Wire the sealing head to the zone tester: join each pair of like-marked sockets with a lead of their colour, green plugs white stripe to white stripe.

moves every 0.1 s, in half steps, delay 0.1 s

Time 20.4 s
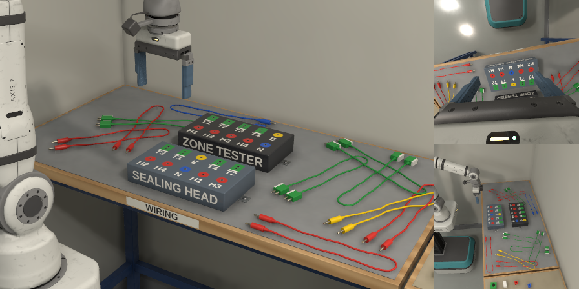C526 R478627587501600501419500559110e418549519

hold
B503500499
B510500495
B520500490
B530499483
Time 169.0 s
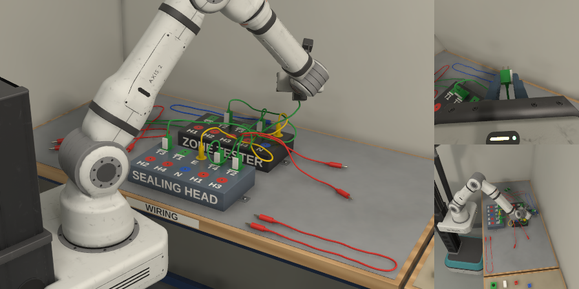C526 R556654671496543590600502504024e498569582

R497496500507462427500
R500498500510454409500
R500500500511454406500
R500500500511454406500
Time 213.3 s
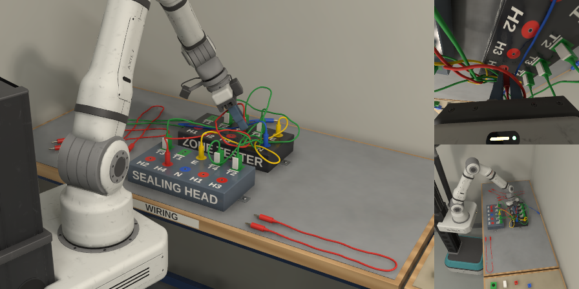C526 R525676652551586499502500600011e466561593

R505506494
R511500491
R515498491
R514498492
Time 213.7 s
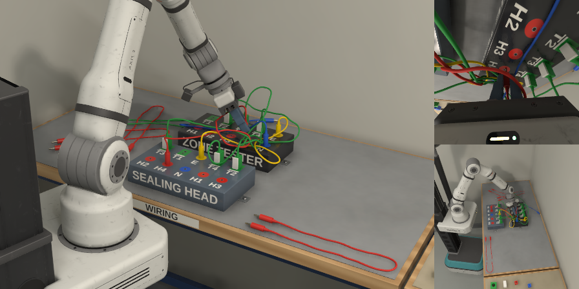C526 R526677651551586499501500600011e467561593

R509498495
hold
hold
hold
R500504500
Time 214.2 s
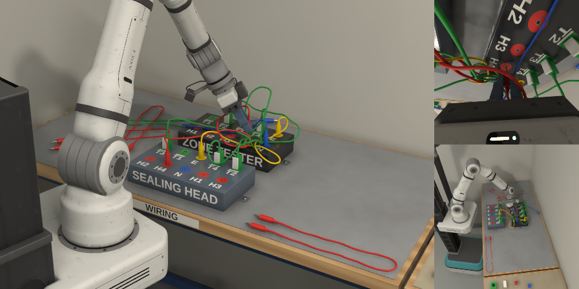C526 R528677650551586499502500600011e468561593

R500508500
R500510500
R500508500
hold
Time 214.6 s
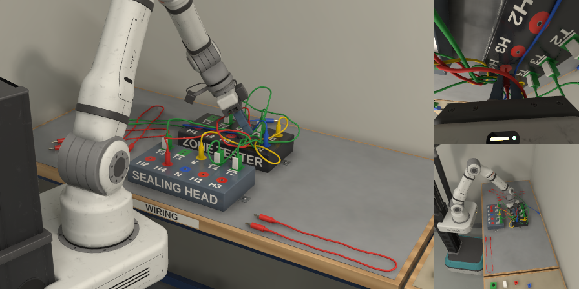C526 R528678650552586499502500600011e468562593

hold
R500502500501500502500
hold
hold
R500514500
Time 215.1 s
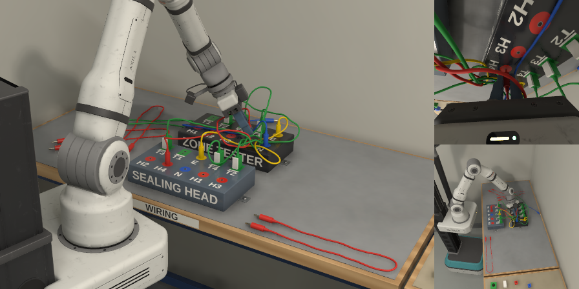C526 R528679650551586499502500600011e468562594

R500526500
R502532499
R503528500
R504528499
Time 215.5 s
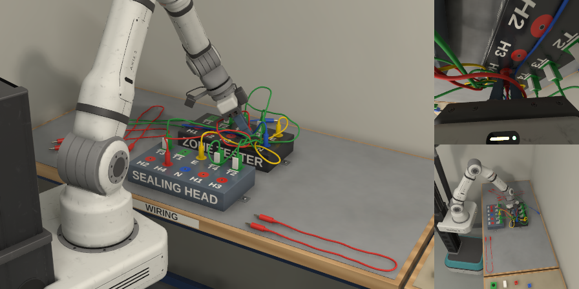C526 R528681650552585499502500600011e469563595

R503518500
R503508500
R500496500
R500494500
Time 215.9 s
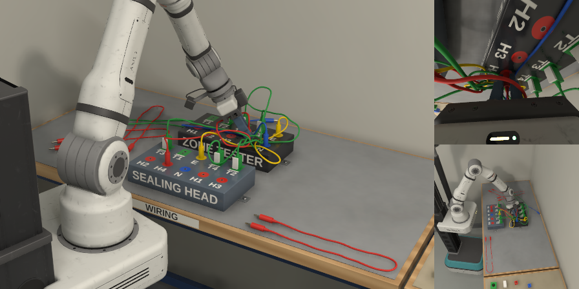C526 R528682650552586499502500600011e469563595

hold
hold
R500500500
R500506500500500500515
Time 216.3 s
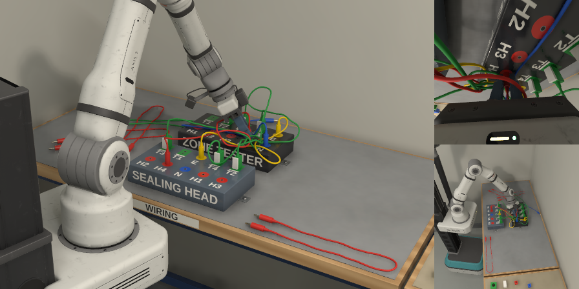C526 R528682650551586499502500600011e469563595

hold
hold
hold
R499504498
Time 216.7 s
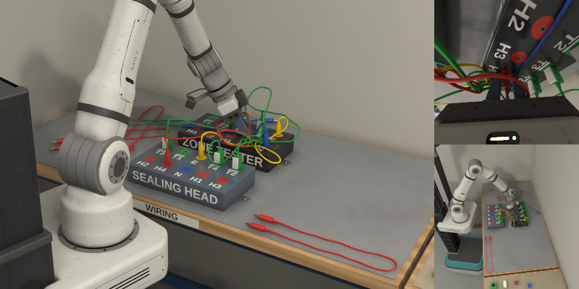C526 R528682650551586499501500600025e469563595

hold
hold
hold
R490484497
R482462499
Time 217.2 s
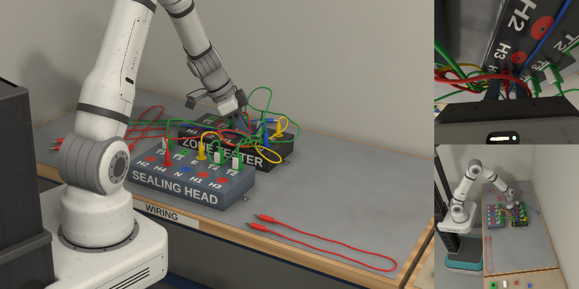C526 R528682650551586499502500600026e469563596

R467436500
R460420501
R465414494501502502500
R477418483502502506497
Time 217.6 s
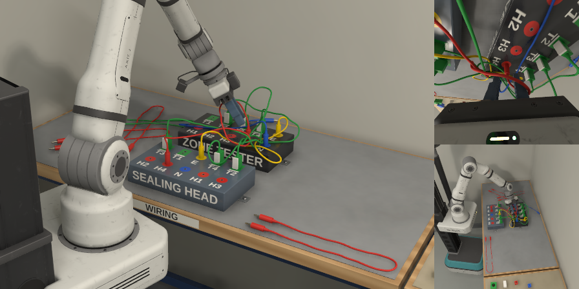C526 R522668650551586499502500600026e463558588

R495442464505504516500
R509470443506508528500
R515490428508512534500
R516498422510512535500
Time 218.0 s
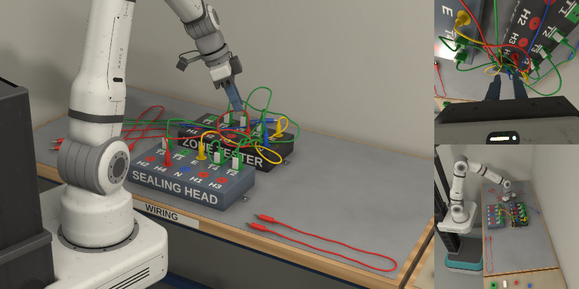C526 R521658641538592501506496600023e459553575

R516502419511510537500
R517502421511510537500
R516500422509512538500
R513498422509512538500
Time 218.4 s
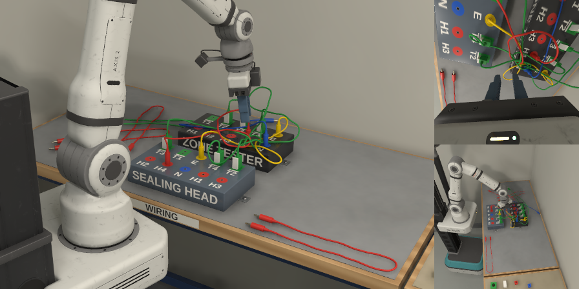C526 R524658624513599507516491598023e461551566

R516498422511510537500
R516500422510510535500
R517502424510510535500
R517506424510510535500
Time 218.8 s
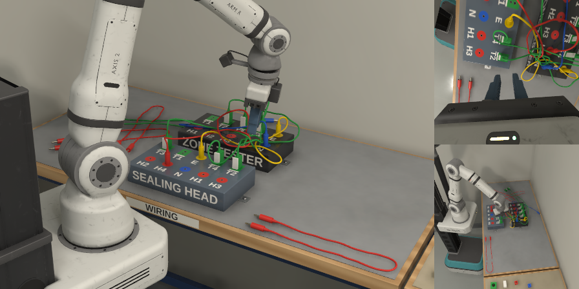C526 R527658607487598515526489596023e465551561

R516516422510510535500
R516528422510510535500
R519540423509510538500
R519548423509512538500
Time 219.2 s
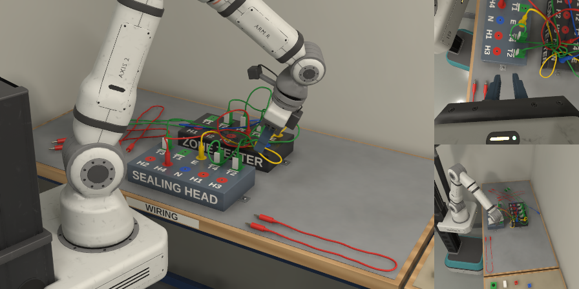C526 R531662591464590524536489593023e477554559

R519554423510510535500
R516554422510510535500
R519556423510510535500
R520556424510510535500
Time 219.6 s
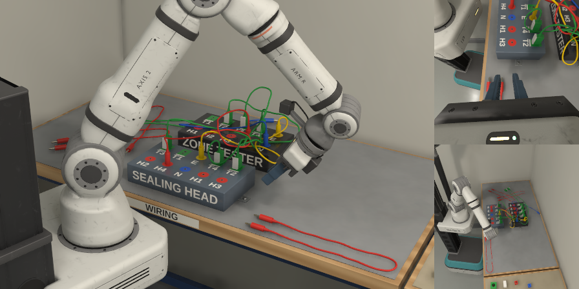C526 R534673575444575534545493589023e498564553

R513552432510510535500
R507548444508510534500
R502538463504506522500
R497526482
